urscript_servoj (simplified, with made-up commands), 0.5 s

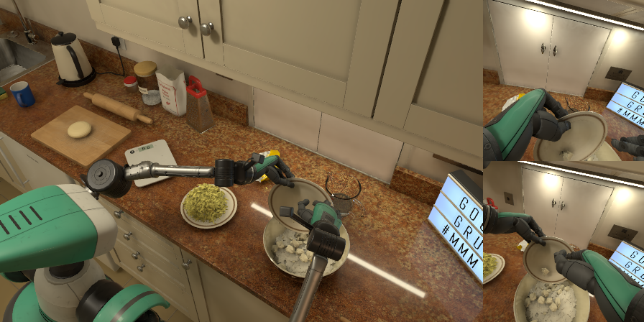R joints 69 77 -14 91 -81 84 -163, 517 -408 233, 12 44 -89, 99 4 16, 15, tips 51 83 84, 22 113 121, 4 111 125, -13 114 119, -34 117 92. L joints 129 -20 -95 46 72 -55 114, 618 -303 241, 29 -70 -66, -94 -32 -7, 0, tips 15 -38 124, 21 -51 126, 6 -51 125, -12 -49 121, -27 -48 108. Torso joints 177. Camera -68 -662 1082, 56 44 -70, 58 -81 -4
right: servoj([1.2123, 1.3366, -0.2436, 1.5807, -1.4186, 1.4722, -2.8513])
right: rq_move(216)
right: set_thumb([0.051, 0.083, 0.084])
right: set_index([0.022, 0.113, 0.121])
right: set_middle([0.004, 0.111, 0.125])
right: set_ring([-0.013, 0.114, 0.119])
right: set_little([-0.034, 0.117, 0.092])
left: servoj([2.2520, -0.3443, -1.6560, 0.8040, 1.2524, -0.9515, 1.9845])
left: rq_move(255)
left: set_thumb([0.015, -0.038, 0.124])
left: set_index([0.021, -0.051, 0.126])
left: set_middle([0.006, -0.051, 0.125])
left: set_ring([-0.012, -0.049, 0.121])
left: set_little([-0.027, -0.048, 0.108])
set_torso([0.177])

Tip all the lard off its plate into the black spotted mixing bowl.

right: servoj([1.1740, 1.3567, -0.2329, 1.6118, -1.4035, 1.4423, -2.8379])
right: set_thumb([0.051, 0.082, 0.084])
right: set_index([0.021, 0.113, 0.121])
right: set_little([-0.034, 0.118, 0.092])
left: servoj([2.2534, -0.3401, -1.6551, 0.8107, 1.2514, -0.9511, 1.9899])
left: set_thumb([0.022, -0.077, 0.102])
left: set_index([0.019, -0.028, 0.114])
left: set_middle([0.005, -0.040, 0.119])
left: set_ring([-0.011, -0.045, 0.119])
left: set_little([-0.028, -0.047, 0.109])
